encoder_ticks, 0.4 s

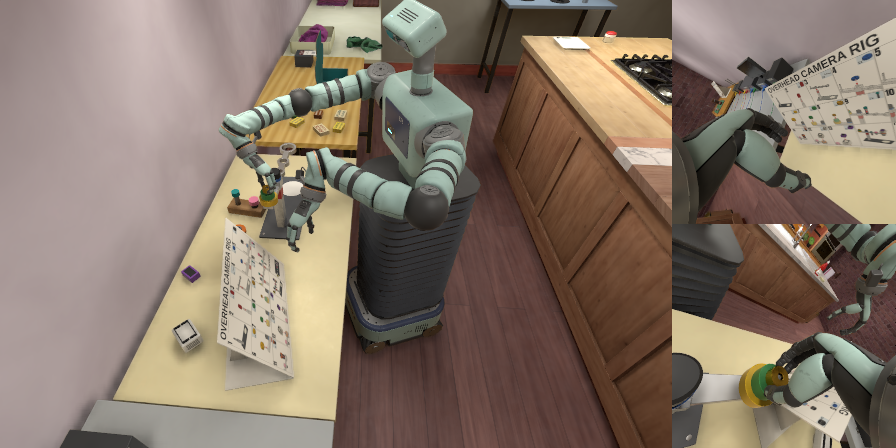R joints 85 21 -54 48 143 -108 -42, 532 11 1038, 0 1 -100, -50 87 1, 28, tips 13 19 104, 18 59 105, 3 60 105. L joints 83 76 -71 120 102 -119 139, 476 297 1069, -5 5 -100, -77 -64 1, 59, tips 13 -3 105, 18 -75 105, 3 -75 106. Torso joints 290. Base. Camera 571 947 1762, -20 -68 -70, -96 29 -1
3012,2283,1432,2598,3675,815,1570,28,13,19,104,18,59,105,3,60,105,2987,2913,1239,3408,3209,698,3629,59,13,-3,105,18,-75,105,3,-75,106,290,0,0,2048

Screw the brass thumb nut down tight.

2980,2309,1469,2681,3600,862,1654,22,13,18,104,18,51,105,3,54,105,2992,2913,1239,3410,3215,693,3632,60,13,-3,105,18,-75,105,3,-75,106,288,0,0,2048
